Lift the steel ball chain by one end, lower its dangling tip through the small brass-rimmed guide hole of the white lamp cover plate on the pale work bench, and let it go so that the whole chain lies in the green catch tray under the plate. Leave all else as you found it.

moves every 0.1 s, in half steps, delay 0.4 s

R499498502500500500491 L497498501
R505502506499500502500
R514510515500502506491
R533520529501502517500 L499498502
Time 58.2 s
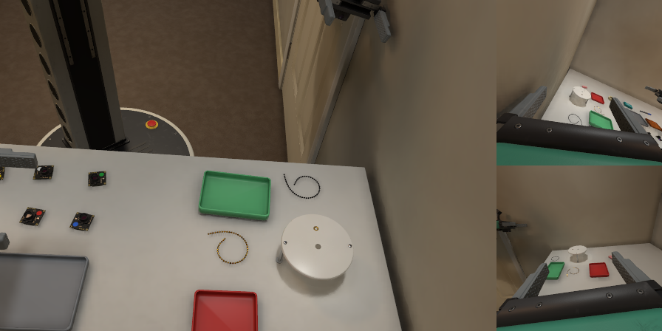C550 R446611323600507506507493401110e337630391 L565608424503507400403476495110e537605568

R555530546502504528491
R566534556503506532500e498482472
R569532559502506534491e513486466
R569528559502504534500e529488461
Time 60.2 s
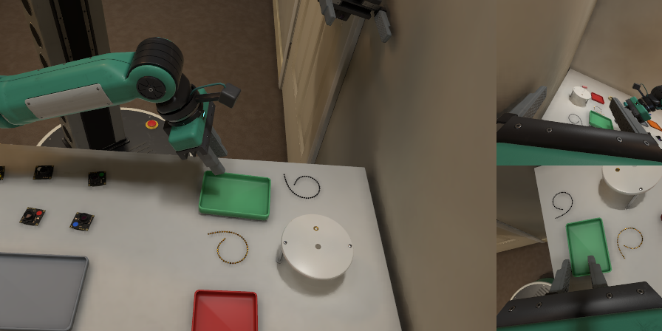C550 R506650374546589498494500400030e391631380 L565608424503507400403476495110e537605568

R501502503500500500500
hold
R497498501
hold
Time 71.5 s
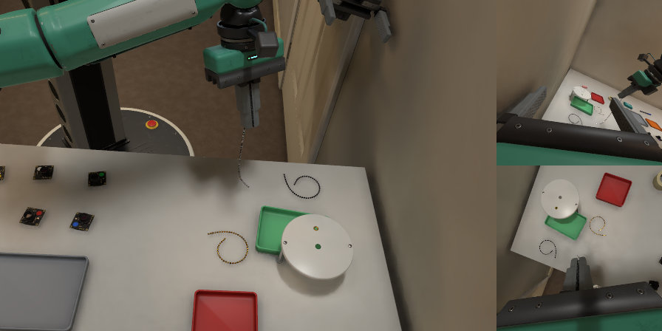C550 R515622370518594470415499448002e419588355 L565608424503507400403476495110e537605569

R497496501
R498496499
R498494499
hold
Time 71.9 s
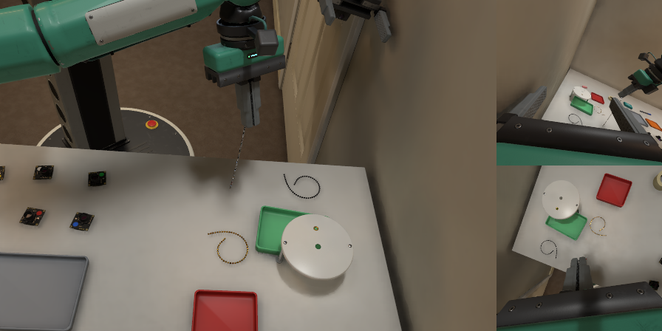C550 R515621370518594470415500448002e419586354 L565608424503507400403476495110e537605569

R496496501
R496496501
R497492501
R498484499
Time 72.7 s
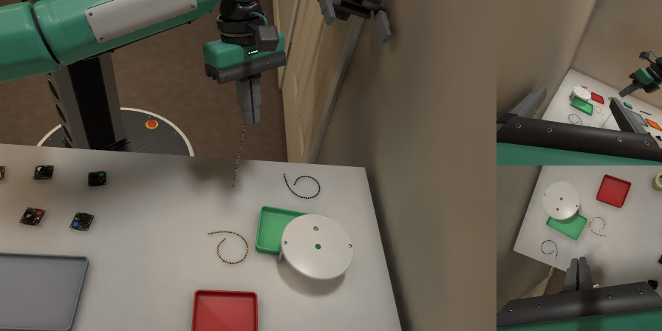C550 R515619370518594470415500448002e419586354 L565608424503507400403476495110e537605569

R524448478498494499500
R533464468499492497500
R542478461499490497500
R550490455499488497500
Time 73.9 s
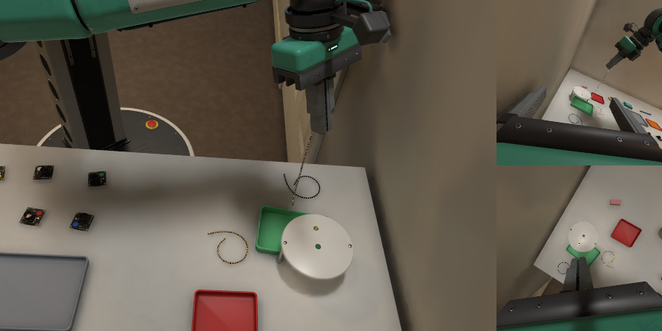C550 R539602350525593472426500433002e433569357 L565608424503507400403476495110e537605569

R512498487501496498500
R506498494
R501496496
hold
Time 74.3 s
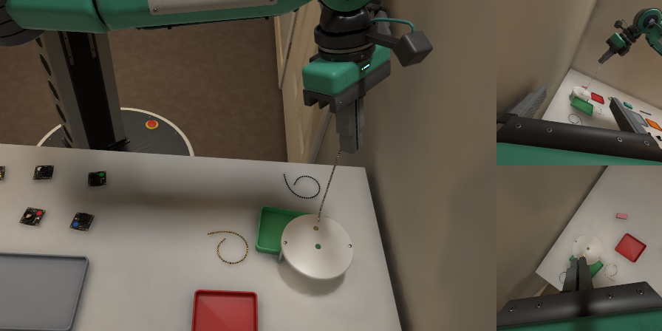C550 R547602343527592472430500429002e439566361 L565608424503507400403476495110e537605569

hold
hold
hold
hold
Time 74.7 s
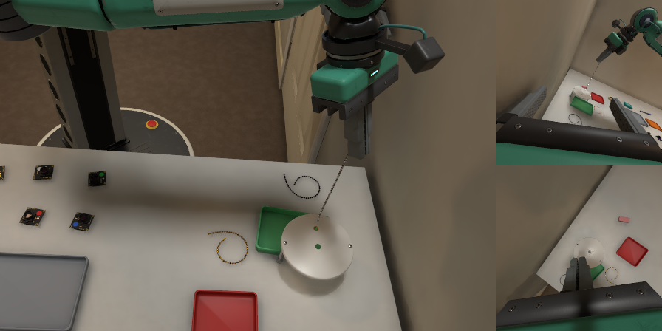C550 R549602341528592473431500428002e441565362 L565608424503507400403476495110e537605569

hold
hold
hold
hold
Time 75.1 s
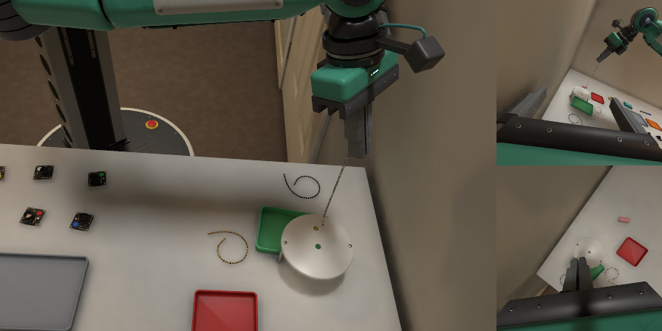C550 R549602341528592473431500428002e441565362 L565608424503507400403476495110e537605569

hold
hold
hold
hold
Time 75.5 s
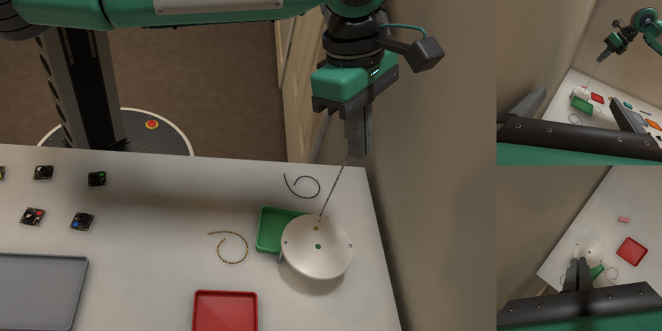C550 R549602341528592473431500428002e441565362 L565608424503507400403476495110e537605569

hold
hold
hold
hold
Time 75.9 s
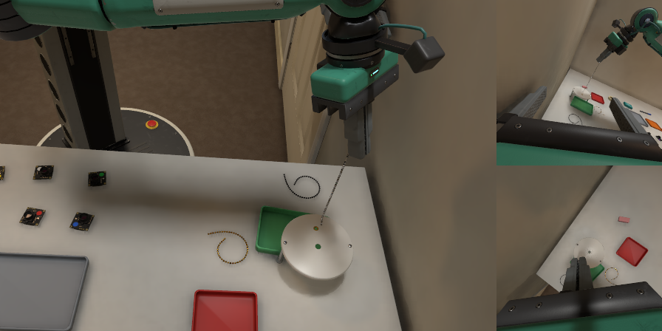C550 R549602341528592473431500428002e441565362 L565608424503507400403476495110e537605569

hold
hold
hold
hold
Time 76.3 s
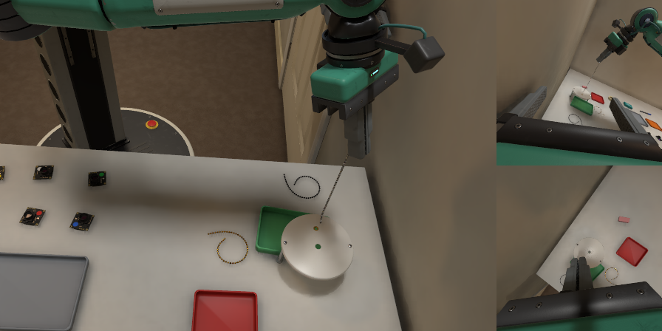C550 R549602341528592473431500428002e441565362 L565608424503507400403476495110e537605569

hold
hold
hold
hold
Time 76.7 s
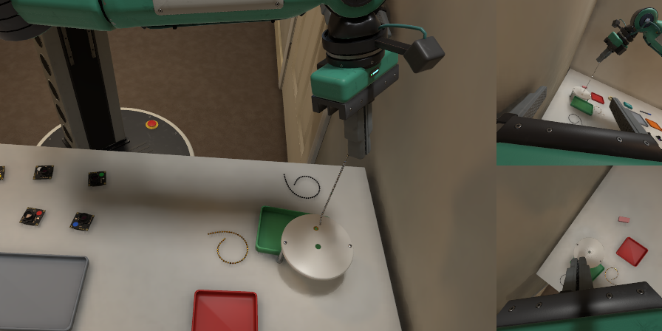C550 R549602341528592473431500428002e441565362 L565608424503507400403476495110e537605569

hold
hold
hold
hold
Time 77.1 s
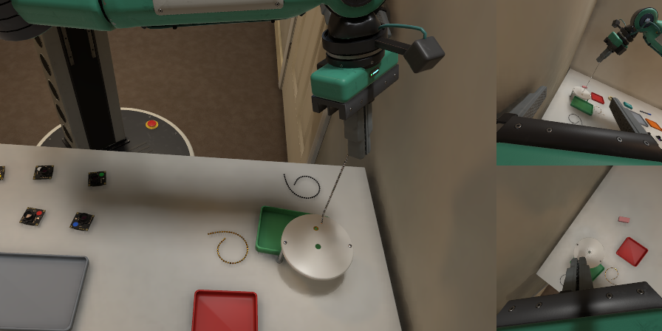C550 R549602341528592473431500428002e441565362 L565608424503507400403476495110e537605569

hold
hold
hold
hold
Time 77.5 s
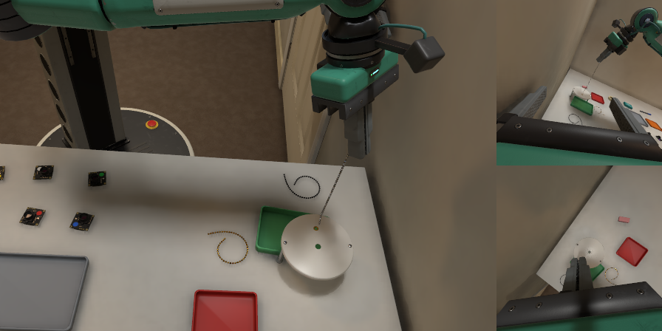C550 R549602341528592473431500428002e441565362 L565608424503507400403476495110e537605569

hold
hold
hold
hold
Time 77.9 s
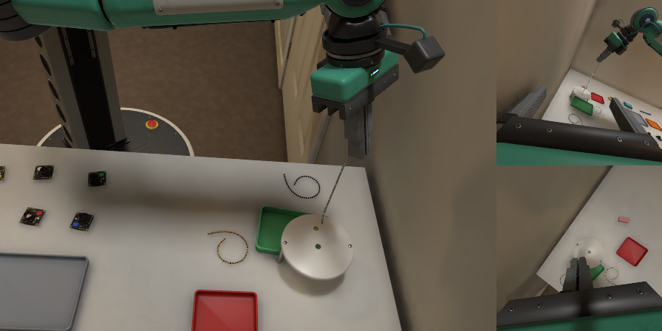C550 R549602341528592473431500428002e441565362 L565608424503507400403476495110e537605569

hold
hold
hold
hold
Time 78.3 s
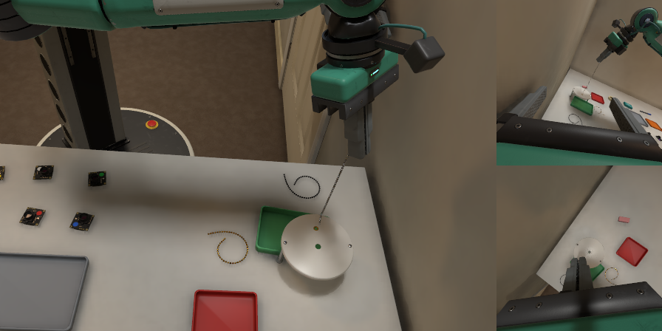C550 R549602341528592473431500428002e441565362 L565608424503507400403476495110e537605569

hold
hold
hold
hold
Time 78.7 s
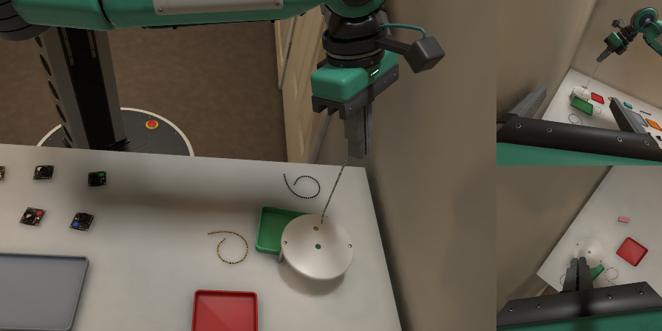C550 R549602341528592473431500428002e441565362 L565608424503507400403476495110e537605569

hold
hold
hold
hold
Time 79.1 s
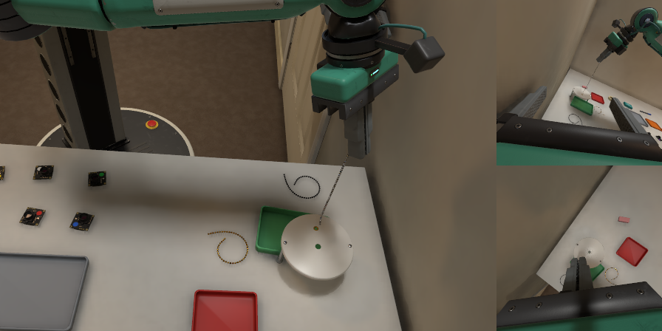C550 R549602341528592473431500428002e441565362 L565608424503507400403476495110e537605569

hold
hold
hold
hold
hold
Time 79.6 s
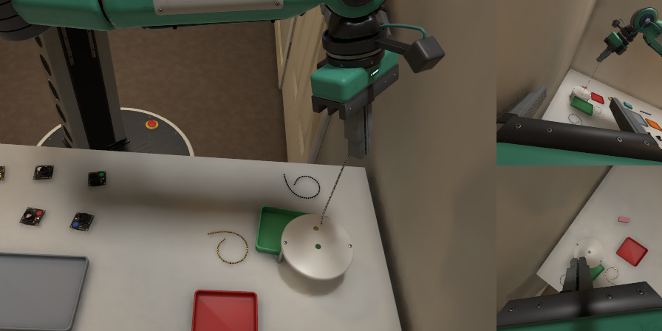C550 R549602341528592473431500428002e441565362 L565608424503507400403476495110e537605569

hold
hold
hold
hold
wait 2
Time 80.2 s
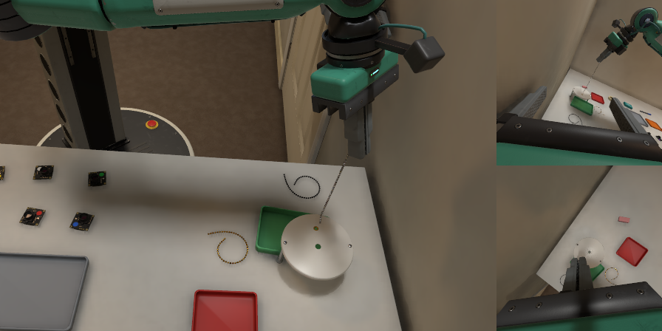C550 R549602341528592473431500428002e441565362 L565608424503507400403476495110e537605569

hold
hold
hold
hold
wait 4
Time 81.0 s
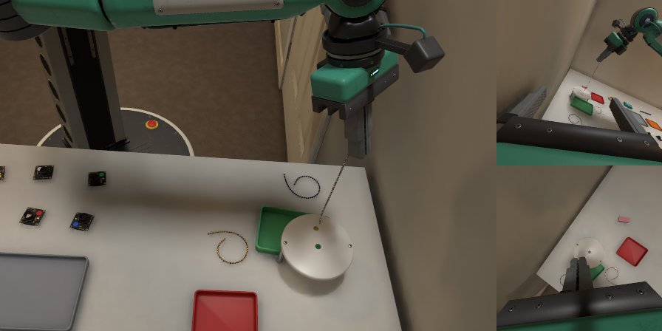C550 R549602341528592473431500428002e441565362 L565608424503507400403476495110e537605569

hold
hold
hold
hold
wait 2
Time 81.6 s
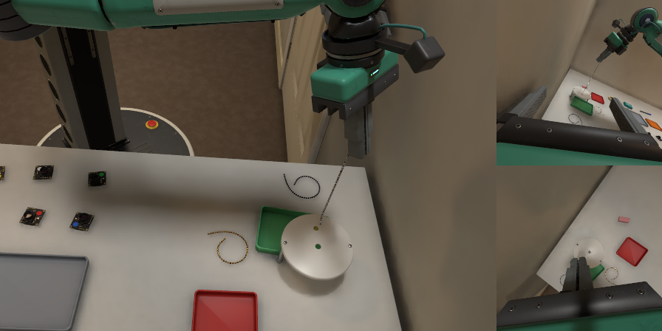C550 R549602341528592473431500428002e441565362 L565608424503507400403476495110e537605569

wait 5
R496498501
R496500501
R496502501
R493502502
R493502502
R493504502
R495504503
R496504501
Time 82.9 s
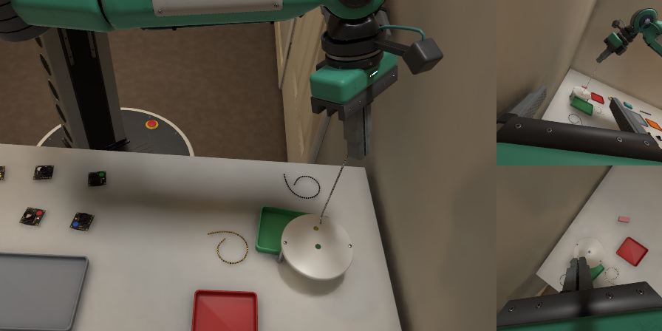C550 R549603341528592473431500428002e441565362 L565608424503507400403476495110e537605569

R496502501
hold
hold
hold
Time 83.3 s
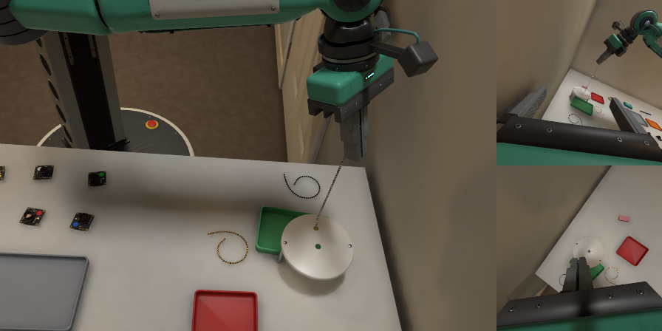C550 R548604341528592473431500428002e440566361 L565608424503507400403476495110e537605569

hold
hold
hold
hold
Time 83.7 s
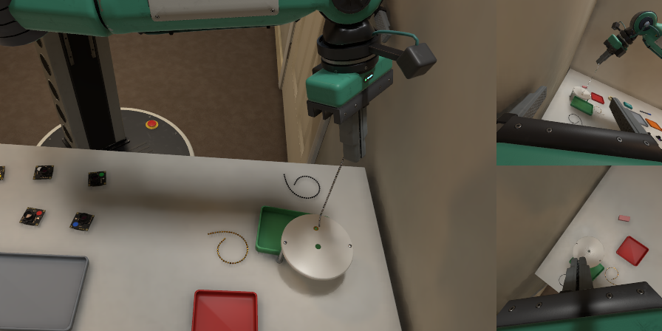C550 R548604341528592473431500428002e440566361 L565608424503507400403476495110e537605569

hold
hold
hold
hold
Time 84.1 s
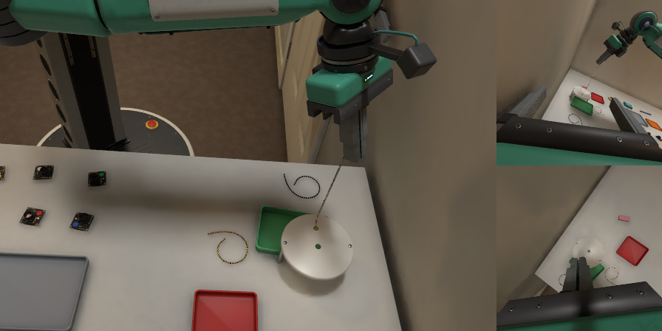C550 R548604341528592473431500428002e440566361 L565608424503507400403476495110e537605569

hold
hold
hold
R496498501
hold
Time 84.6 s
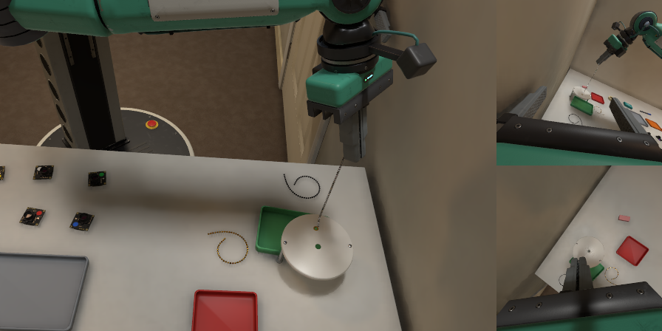C550 R548604341528592473431500428002e440566361 L565608424503507400403476495110e537605569

hold
hold
hold
hold
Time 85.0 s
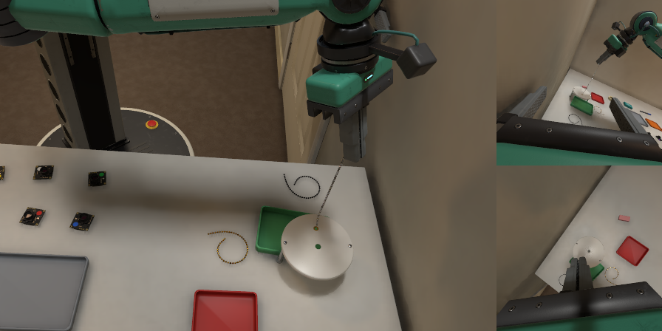C550 R548604341528592473431500428002e440566361 L565608424503507400403476495110e537605569

hold
hold
hold
hold
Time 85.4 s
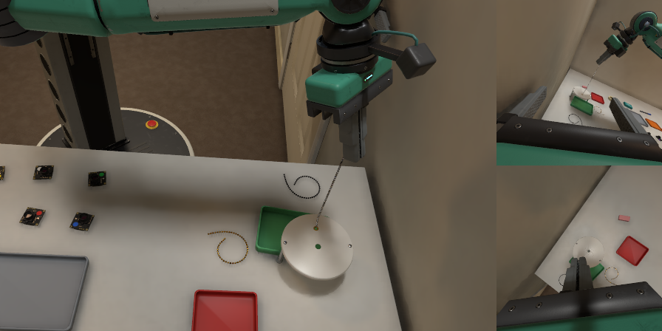C550 R548604341528592473431500428002e440566361 L565608424503507400403476495110e537605569

hold
hold
hold
hold
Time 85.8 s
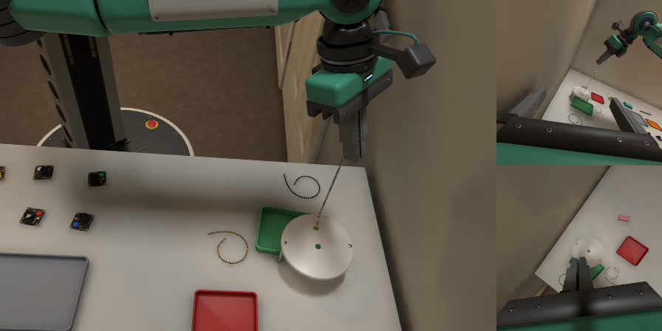C550 R548604341528592473431500428002e440566361 L565608424503507400403476495110e537605569

hold
hold
hold
hold
hold
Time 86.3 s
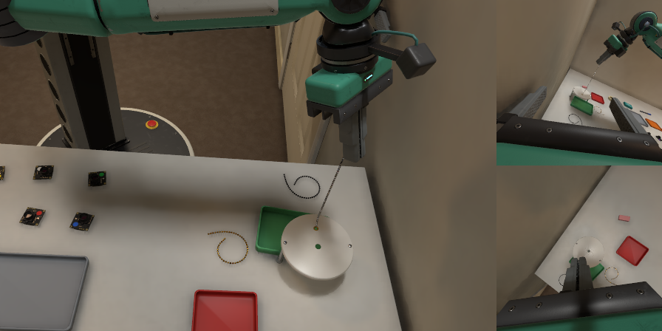C550 R548604341528592473431500428002e440566361 L565608424503507400403476495110e537605569

hold
hold
hold
hold
hold
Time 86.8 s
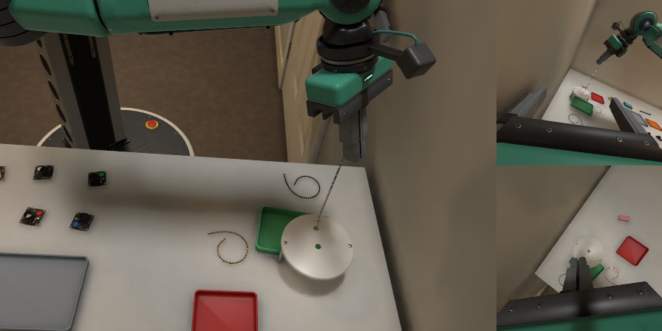C550 R548604341528592473431500428002e440566361 L565608424503507400403476495110e537605569

hold
hold
hold
hold
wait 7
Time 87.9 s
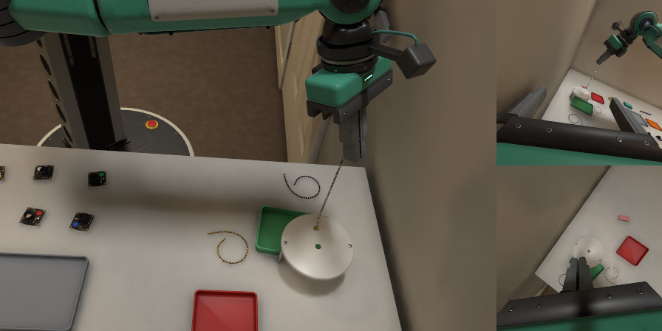C550 R548604341528592473431500428002e440566361 L565608424503507400403476495110e537605569

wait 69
R497500501
R497502501
hold
R496500501
R496500501
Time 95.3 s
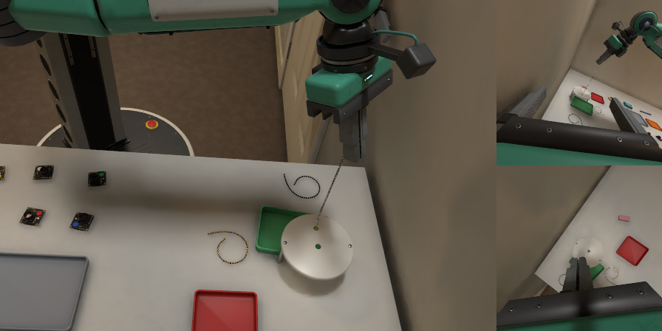C550 R548604341528592473431500428002e440566361 L565608424503507400403476495110e537605569

R496502501
hold
R498502499
R498504499
